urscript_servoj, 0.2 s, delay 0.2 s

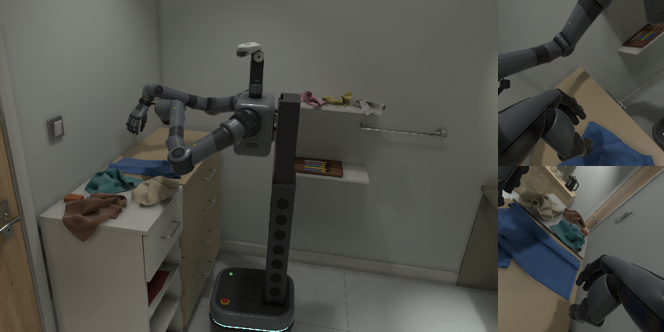R joints 55 47 -34 89 84 -75 -38, 663 -137 1096, 17 -3 -99, 25 97 2, 36, tips 17 21 124, 26 73 125, 6 73 125, -15 74 121. L joints 49 44 -39 126 87 -76 -15, 429 -29 1095, -1 -5 -100, 8 100 -5, 36, tips 16 -21 123, 26 -73 125, 6 -73 125, -15 -74 121. Torso joints 723. Base. Camera -64 1776 1735, 7 -92 -38, -99 -9 5
servoj([0.9644, 0.8214, -0.5849, 1.5546, 1.4647, -1.3036, -0.6613]) # right
rq_move(161) # right
set_thumb([0.017, 0.021, 0.124]) # right
set_index([0.026, 0.073, 0.125]) # right
set_middle([0.006, 0.073, 0.125]) # right
set_ring([-0.015, 0.074, 0.121]) # right
servoj([0.8576, 0.7693, -0.6844, 2.1997, 1.5231, -1.3331, -0.2700]) # left
rq_move(160) # left
set_thumb([0.016, -0.021, 0.123]) # left
set_index([0.026, -0.073, 0.125]) # left
set_middle([0.006, -0.073, 0.125]) # left
set_ring([-0.015, -0.074, 0.121]) # left
set_torso([0.723])
set_base([0.000, 0.000, 0.0000])

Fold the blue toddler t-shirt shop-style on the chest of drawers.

servoj([1.0155, 0.6775, -0.6557, 1.3639, 1.4330, -1.2400, -0.8232]) # right
rq_move(158) # right
set_thumb([0.017, 0.020, 0.124]) # right
servoj([0.8927, 0.6465, -0.8306, 2.0836, 1.3839, -1.2732, -0.2647]) # left
rq_move(158) # left
set_thumb([0.016, -0.020, 0.123]) # left
set_index([0.026, -0.073, 0.124]) # left
